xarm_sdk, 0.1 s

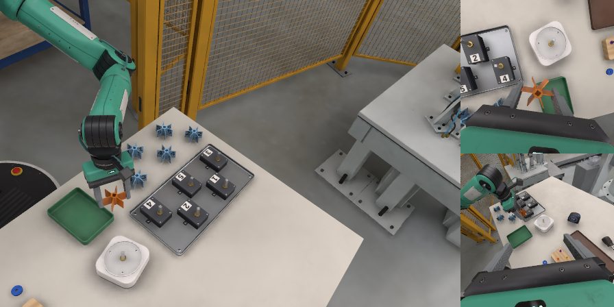R 594 -277 1154, 44 67 -59, 83 -56 -2, 110. L 676 16 983, 21 -14 -97, -53 -85 1, 59. Camera 1060 -387 1851, -18 63 -76, 86 47 18
right.set_servo_cartesian([594.5, -276.5, 1154.3, -178.4, -53.6, 54.8])
right.set_gripper_position(850)
left.set_servo_cartesian([675.9, 16.3, 982.6, 179.6, -14.3, -31.7])
left.set_gripper_position(458)

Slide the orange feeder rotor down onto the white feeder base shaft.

right.set_servo_cartesian([594.5, -276.6, 1154.2, -178.5, -53.7, 54.9])
left.set_servo_cartesian([713.7, -21.5, 983.1, 179.6, -15.1, -28.8])
left.set_gripper_position(381)
